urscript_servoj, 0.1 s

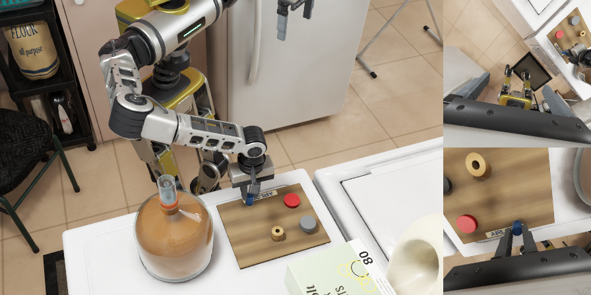R joints 108 38 -124 92 -76 67 -98, 485 -210 52, 0 0 -100, -58 -81 -1, 21. L joints 150 17 -119 79 -35 98 -130, 395 83 393, 0 0 -100, 0 -100 0, 110. Torso joints 463. Camera 903 -835 1085, -42 51 -75, 78 63 -1
servoj([1.8860, 0.6648, -2.1678, 1.6056, -1.3188, 1.1694, -1.7058]) # right
rq_move(206) # right
servoj([2.6127, 0.2986, -2.0836, 1.3764, -0.6056, 1.7048, -2.2676]) # left
rq_move(0) # left
set_torso([0.463])

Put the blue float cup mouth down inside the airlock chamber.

servoj([1.8904, 0.6640, -2.1658, 1.6056, -1.3161, 1.1773, -1.7085]) # right
rq_move(213) # right
